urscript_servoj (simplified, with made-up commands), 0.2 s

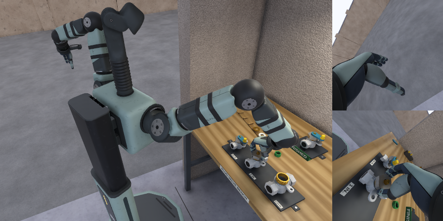R joints 145 41 -36 96 -39 -45 -94, 397 -426 81, 0 0 -100, 39 92 0, 36, tips 10 13 104, 20 62 105, 5 62 105, -9 35 49. L joints 167 10 -115 111 -43 -23 -7, 74 628 320, 0 3 -100, -31 -95 -3, 81, tips 13 10 103, 18 -89 104, 3 -89 105, -11 -90 102. Torso joints 719. Base. Camera -306 -670 810, 52 62 -58, 73 -68 -7
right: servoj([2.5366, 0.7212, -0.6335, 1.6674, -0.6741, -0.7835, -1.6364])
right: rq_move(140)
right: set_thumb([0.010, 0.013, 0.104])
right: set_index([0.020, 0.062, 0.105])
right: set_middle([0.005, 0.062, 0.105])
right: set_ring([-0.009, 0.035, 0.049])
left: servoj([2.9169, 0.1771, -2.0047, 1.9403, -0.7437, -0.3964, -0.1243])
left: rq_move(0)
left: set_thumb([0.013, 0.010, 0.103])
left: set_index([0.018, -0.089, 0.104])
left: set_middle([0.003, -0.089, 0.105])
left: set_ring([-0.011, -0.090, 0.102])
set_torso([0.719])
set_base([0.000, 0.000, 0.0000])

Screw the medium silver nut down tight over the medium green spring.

right: servoj([2.6906, 0.7068, -0.7233, 1.9039, -0.5454, -0.4179, -1.4141])
right: rq_move(187)
right: set_thumb([0.018, 0.053, 0.089])
right: set_index([0.018, 0.043, 0.099])
right: set_middle([0.005, 0.045, 0.099])
right: set_ring([-0.009, 0.036, 0.047])
left: servoj([2.9156, 0.1788, -2.0023, 1.9389, -0.7429, -0.3959, -0.1226])
set_base([0.000, 0.000, 0.0002])
